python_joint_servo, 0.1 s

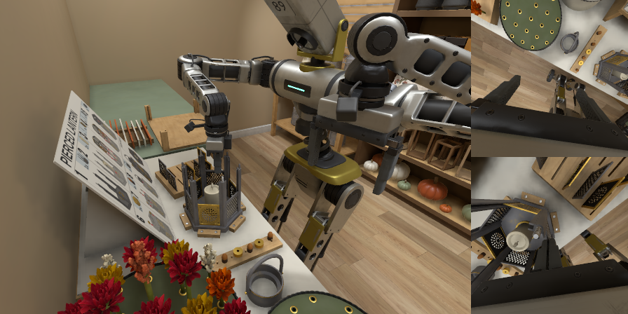R joints 96 23 -101 111 -88 80 -61, 365 -40 125, 0 0 -100, -54 -84 0, 2. L joints 149 80 -119 120 -67 111 -126, 306 352 312, 0 1 -100, 22 -98 -1, 110. Torso joints 423. Base. Camera 654 588 546, -43 -76 -48, -87 49 0
right.servo_j([1.675, 0.406, -1.762, 1.936, -1.532, 1.398, -1.056])
right.gripper.move(0.002)
left.servo_j([2.600, 1.398, -2.073, 2.086, -1.169, 1.937, -2.205])
left.gripper.move(0.110)
torso.move(0.423)
base.move(0.000, 0.000, 0.000)

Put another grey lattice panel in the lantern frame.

right.servo_j([1.636, 0.401, -1.791, 1.930, -1.584, 1.366, -1.049])
right.gripper.move(0.000)
left.servo_j([2.600, 1.399, -2.073, 2.087, -1.169, 1.937, -2.205])
